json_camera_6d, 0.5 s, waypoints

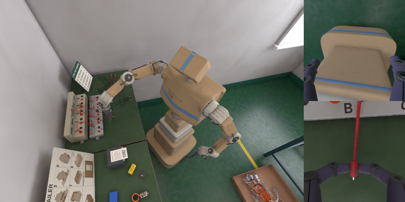R -349 138 1204, 1 60 80, -17 -79 59, 7, tips 0 -12 129, 0 11 130. L 420 501 1376, -6 37 93, -74 60 -29, 126, tips 0 75 146, 0 -74 147. Base. Camera 1890, 2 -61 -80
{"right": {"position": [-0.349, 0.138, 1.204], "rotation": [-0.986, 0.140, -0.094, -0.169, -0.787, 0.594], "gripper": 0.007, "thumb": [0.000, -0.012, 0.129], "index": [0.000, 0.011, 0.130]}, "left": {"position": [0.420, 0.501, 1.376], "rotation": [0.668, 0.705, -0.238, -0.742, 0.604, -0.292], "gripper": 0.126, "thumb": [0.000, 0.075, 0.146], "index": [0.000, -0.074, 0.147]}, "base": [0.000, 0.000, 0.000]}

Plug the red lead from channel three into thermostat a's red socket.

{"right": {"position": [-0.370, 0.128, 1.130], "rotation": [-0.943, -0.026, -0.333, -0.194, -0.770, 0.608], "gripper": 0.000, "thumb": [0.000, 0.003, 0.120], "index": [0.000, -0.011, 0.115]}, "left": {"position": [0.420, 0.501, 1.376], "rotation": [0.668, 0.706, -0.238, -0.742, 0.603, -0.293], "gripper": 0.126, "thumb": [0.000, 0.075, 0.146], "index": [0.000, -0.074, 0.147]}, "base": [0.000, 0.000, 0.000]}
